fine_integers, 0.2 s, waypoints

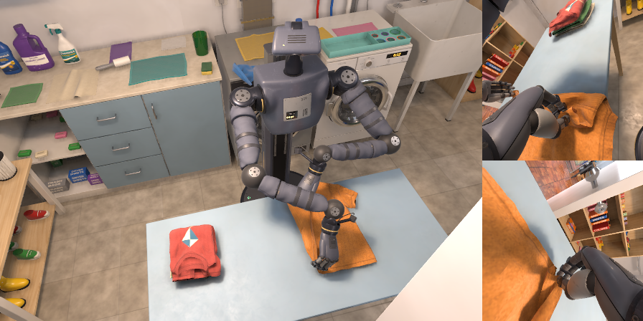R 672 -105 38, -2 -44 -90, 100 -4 0, 0, tips 15 47 121, 19 58 126, 4 55 125, -13 50 122, -27 52 109. L 375 -55 38, 0 0 -100, -62 79 0, 0, tips 18 -46 121, 23 -61 126, 4 -57 125, -13 -53 121, -28 -54 109. Base. Camera 1121 -456 1237, -65 13 -75, 26 96 -6
67220,-10511,3786,20055,19378,-4693,0,1510,4672,12095,1904,5816,12580,389,5467,12490,-1252,5032,12168,-2729,5233,10936,37468,-5456,3834,10256,-29657,-5,0,1830,-4604,12143,2294,-6059,12629,417,-5686,12507,-1307,-5252,12142,-2804,-5421,10941,0,0,0

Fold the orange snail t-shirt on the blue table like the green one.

67370,-10128,3823,20569,19880,-3874,0,1867,6693,11046,2007,4013,11868,463,4654,12085,-1253,5025,12169,-2724,5228,10937,37516,-5335,3827,10264,-29652,-13,0,1865,-6642,11100,2035,-4141,11887,474,-4926,12140,-1294,-5211,12154,-2799,-5416,10942,-1,0,-1
